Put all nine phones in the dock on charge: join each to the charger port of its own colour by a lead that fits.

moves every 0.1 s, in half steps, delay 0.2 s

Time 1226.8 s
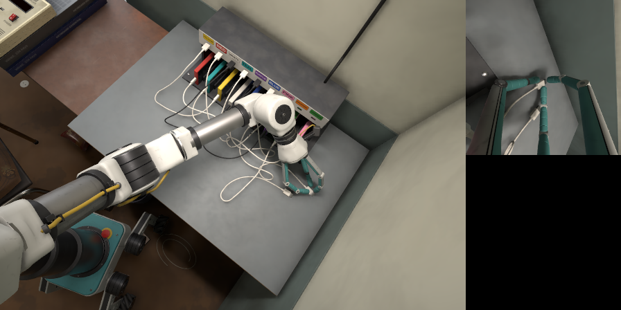C571 R576707296551570450479453414018t500484700i513508699m488508698e457652292

R488506495503504476500m499500501
R486510496497502474500m499500501
R486510496496502478500m499500501
hold
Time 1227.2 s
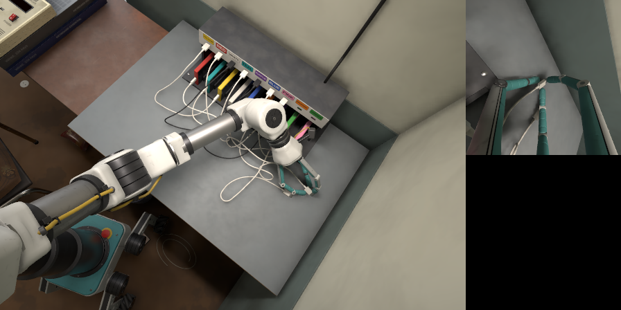C571 R575708295559565451472460413020t500484700i513508699m484508699e451657289

R493506498498500494500
Rt500501500i499500500m497499501
R495504497t500505500i496498500m503497500
Rt500505500m503496500
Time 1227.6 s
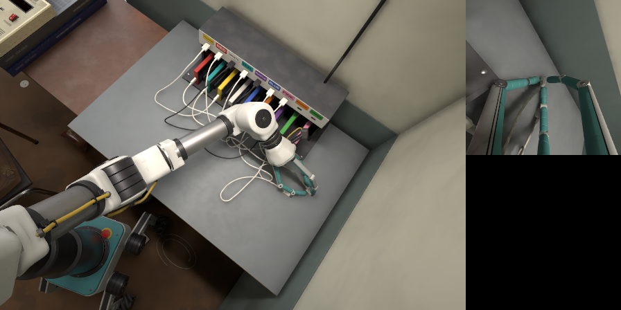C571 R574708295563559449469460414017t500485700i513508699m488508699e450658287

R497502497t500505500i496497500m503496500
Rt500505500i496497500m503496500
Rt500502499i496498499m502497499
Rt500506497i491495496m507494496
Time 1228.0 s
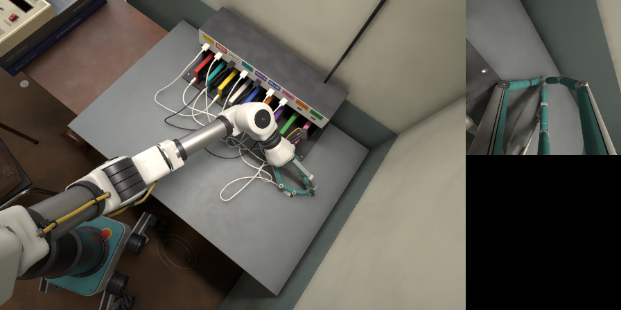C571 R574709295563559449469460414008t500490700i510506700m493506700e450659287

R497498497t500507497i489493495m510494495
Rm509494496
R498496499t500505498i493496497m505497498
R498494499i494496497
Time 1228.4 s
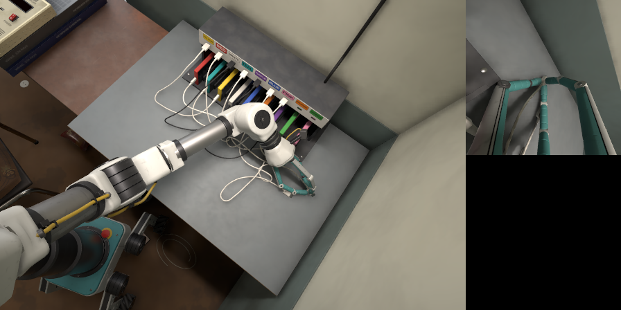C571 R574709295563559449469460414005t500491699i509505699m494505699e450659287

hold
R498492499t500504499
hold
hold
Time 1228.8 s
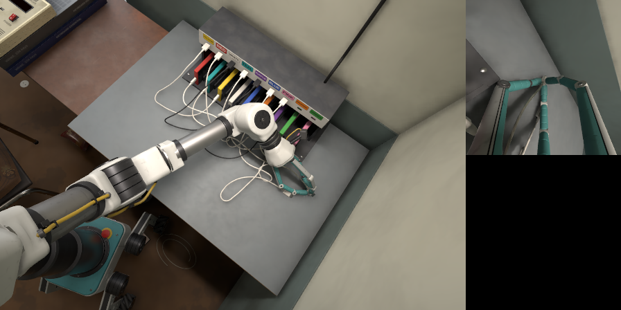C571 R574709295563559449469460414006t500491699i509506699m494505699e450659287

hold
hold
R498494499
R498490499
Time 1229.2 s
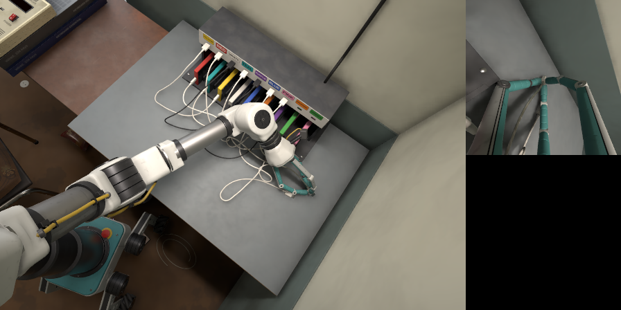C571 R574708295563559449469460414006t500491699i509505699m494505699e450659287

R498484499
R498478499
R498474499
R498472499
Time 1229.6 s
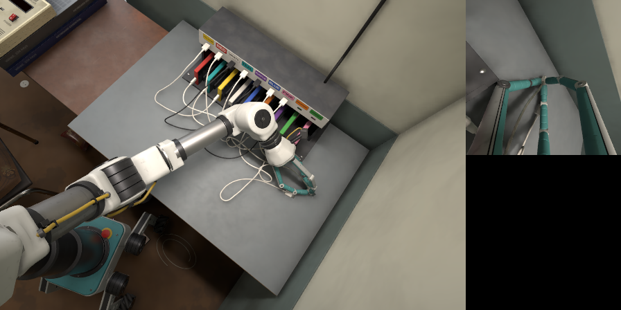C571 R574707295563559449469460414006t500491699i509505699m494505699e449659287

R498476499
R498480499
Rm505498498
hold
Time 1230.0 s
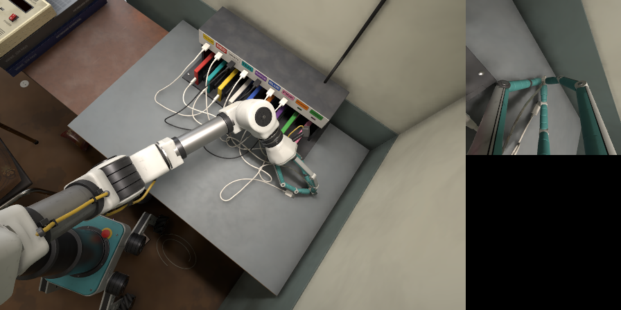C571 R574703295563559450469460414006t500491699i509505699m494505699e449659288

hold
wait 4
R493490498499498498500
R491486497
R489482497501496498500
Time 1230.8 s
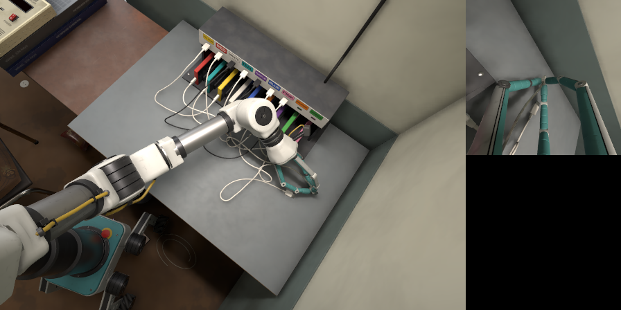C571 R574702295563559449469460414006t500491699i509505699m494505699e449659288

R489480497501494498500
R488478495503494497500
R488476495501494496500
R486476496501494496500
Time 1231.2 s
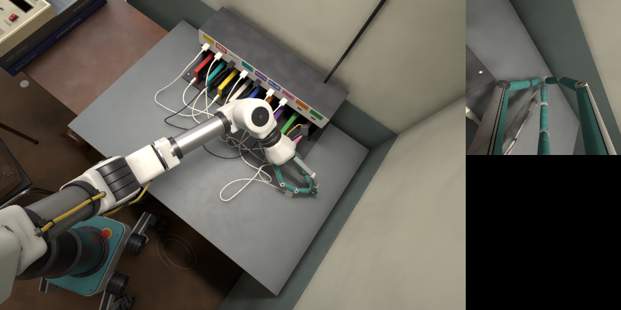C571 R572700295565559452471461413006t500491699i509505699m494505699e445660287

R485476498503492495500
R485474498505490494500
R483472499508486491500
R480474497509482489500
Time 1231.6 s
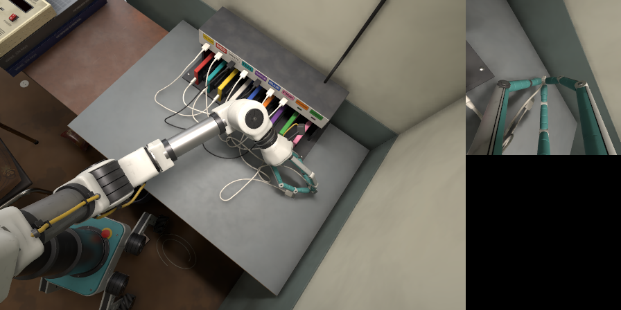C571 R571696295568558455473463411006t500491699i509505699m494505699e441662285

R480472497511480488500
R481472499513480488500e450518473
R482472501513480488500
R480472504513480488500
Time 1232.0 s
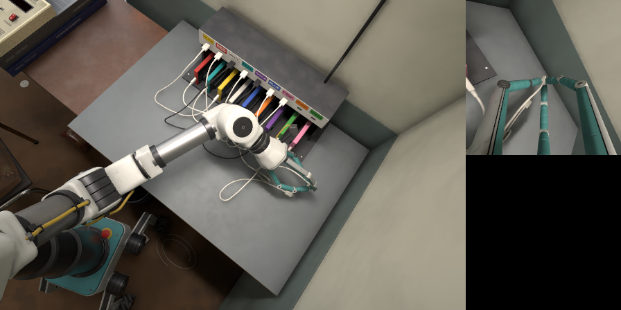C571 R569692295576556466481469407006t500491699i509505699m494505699e433665281

R480472504513478488500
R478472504513478488500i493495497m505499498
R478474504513478486500
R479474506513478486500
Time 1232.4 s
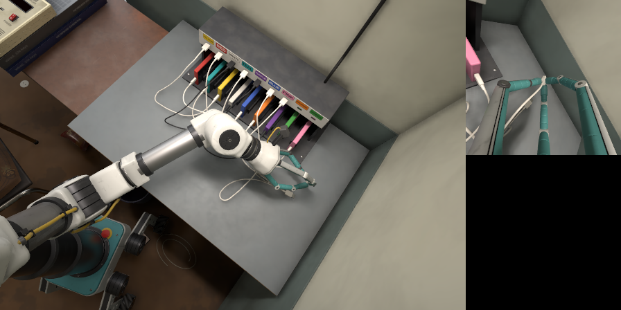C571 R566688297582553479490477403006t500491699i509505699m494505699e425668277

R479474508515478487500
R480474510519480488500e479518444
R480476510524480491500e490520430
R482480509527482494500e495518435
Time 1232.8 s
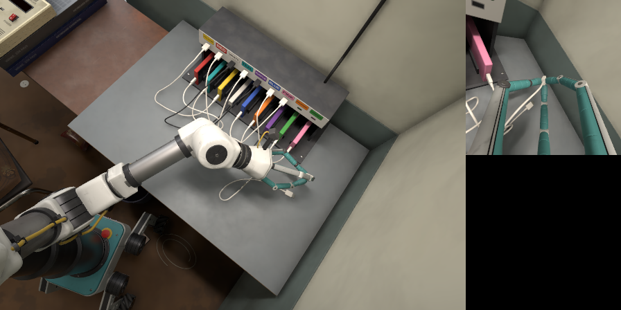C571 R564685299587548491499484401006t500491699i509505699m494506698e420669272

R484482509528484496500e494514450
R486484508527486498500e494508464
R488486508527488498500e493506471
R488488508527490500500e495506470
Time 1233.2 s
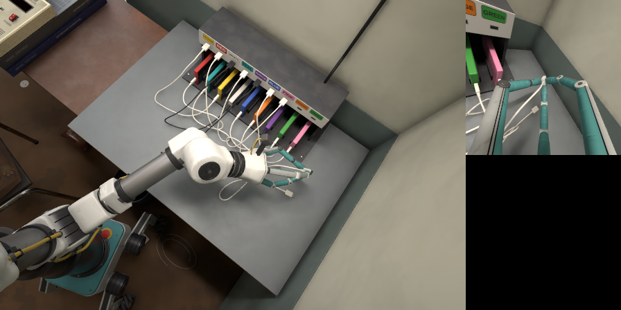C571 R562682302589545508509500400006t500491699i509505699m494506698e417672261

R489488505525490501500e497506470
R490488507525490501500e497506470
R490490507525490499500e497504468
R490490507527490498500
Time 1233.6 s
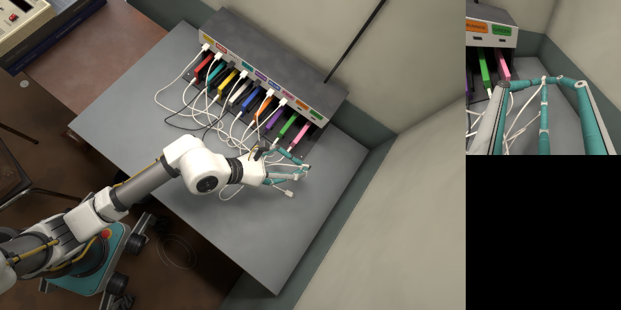C571 R560680304588543519515514402006t500491699i509505699m494506698e416673256

R488490508527490498500
R490490507527490500500m504498498
R490492507525488501500
R490492509525488501500
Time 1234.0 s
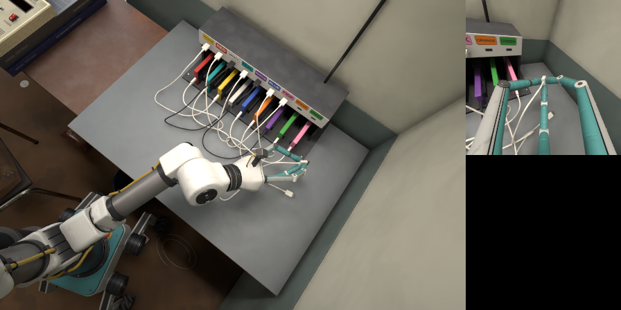C571 R559679306587539529520526405006t500491699i509505699m494506698e415674252

R488492510525488499500
R488492510525490499500
R488494510525490499500
R490494509527490500500
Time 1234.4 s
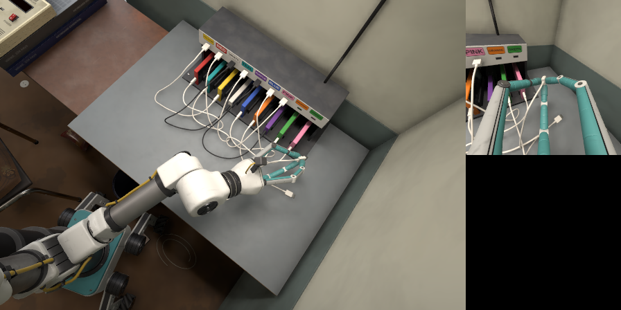C571 R557678309585534540526540412006t500491699i509505699m494506698e414674245

R491494511527490500500
R493494510527490500500
R491494511525488499500
R491496511525488499500
